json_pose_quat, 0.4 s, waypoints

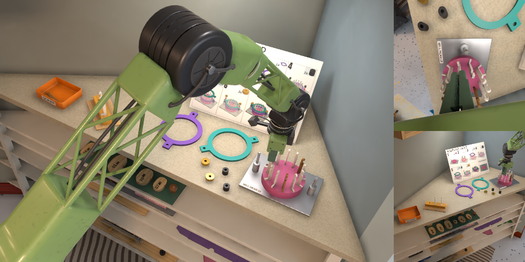R 935 -138 99, 0 0 -100, 89 46 0, 4. Camera 142 -464 1004, 56 44 -70, 66 -75 5
{"arm": {"position": [0.935, -0.138, 0.099], "rotation": [0.002, -0.520, -0.854, 0.001], "gripper": 0.004}}

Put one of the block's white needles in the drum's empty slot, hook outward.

{"arm": {"position": [0.934, -0.138, 0.091], "rotation": [0.001, -0.520, -0.854, 0.002], "gripper": 0.000}}
